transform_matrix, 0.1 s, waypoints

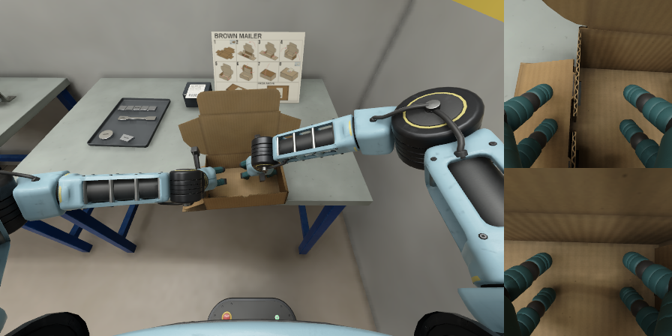R 546 -20 875, 43 5 -90, 12 -99 0, 62, tips 19 -39 131, 19 39 131, -19 39 131, -19 -40 131. L 501 141 906, 65 -1 -76, 9 -99 9, 62, tips 18 39 131, 19 -39 131, -19 -37 131, -19 39 131. Base. Head 0 52. Camera 126 1 1433, 61 0 -79, 0 -100 0
right matrix: 0.895 0.122 0.428 0.546 0.111 -0.993 0.051 -0.020 0.431 0.002 -0.902 0.875; gripper: 0.062; thumb: 0.019 -0.039 0.131; index: 0.019 0.039 0.131; middle: -0.019 0.039 0.131; ring: -0.019 -0.040 0.131
left matrix: 0.756 0.092 0.648 0.501 0.128 -0.992 -0.008 0.141 0.642 0.089 -0.762 0.906; gripper: 0.062; thumb: 0.018 0.039 0.131; index: 0.019 -0.039 0.131; middle: -0.019 -0.037 0.131; ring: -0.019 0.039 0.131
base: 0.000 0.000 0.000
head: -0.001 0.909

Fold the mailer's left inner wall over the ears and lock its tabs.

right matrix: 0.895 0.122 0.429 0.545 0.111 -0.993 0.050 -0.021 0.432 0.003 -0.902 0.867; index: 0.019 0.038 0.131; middle: -0.019 0.036 0.132; ring: -0.019 -0.039 0.131
left matrix: 0.757 0.093 0.647 0.501 0.129 -0.992 -0.009 0.151 0.641 0.091 -0.762 0.926; gripper: 0.061; middle: -0.019 -0.040 0.131; ring: -0.019 0.040 0.131
head: 0.007 0.904
